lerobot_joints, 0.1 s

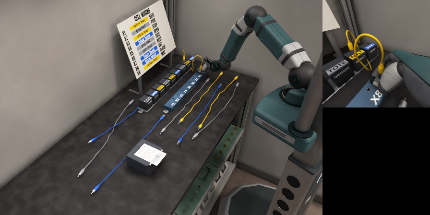R joints 10 60 101 -34 60, 709 -78 28, 55 43 -72, 59 -81 -4, 0, tips 21 45 105, 19 55 107, 6 45 63. Torso joints 730. Base. Camera -353 1096 1027, 60 -49 -63, -64 -77 0
{"j1.pos": 10.1, "j2.pos": 59.7, "j3.pos": 100.6, "j4.pos": -33.9, "j5.pos": 59.9, "grip.pos": 0, "thumb_x.pos": 20.5, "thumb_y.pos": 45.2, "thumb_z.pos": 105.4, "index_x.pos": 19.1, "index_y.pos": 54.6, "index_z.pos": 107.4, "middle_x.pos": 6.3, "middle_y.pos": 45.5, "middle_z.pos": 62.6, "t1.pos": 730.2, "forward.pos": 0.0, "left.pos": 0.0, "turn_left.pos": 0.0}

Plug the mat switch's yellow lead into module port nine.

{"j1.pos": 10.2, "j2.pos": 59.8, "j3.pos": 100.5, "j4.pos": -33.7, "j5.pos": 60.0, "grip.pos": 0, "thumb_x.pos": 19.0, "thumb_y.pos": 47.7, "thumb_z.pos": 101.4, "index_x.pos": 20.1, "index_y.pos": 50.7, "index_z.pos": 102.9, "middle_x.pos": 6.3, "middle_y.pos": 45.0, "middle_z.pos": 65.6, "t1.pos": 730.1, "forward.pos": 0.1, "left.pos": 0.0, "turn_left.pos": 0.0}
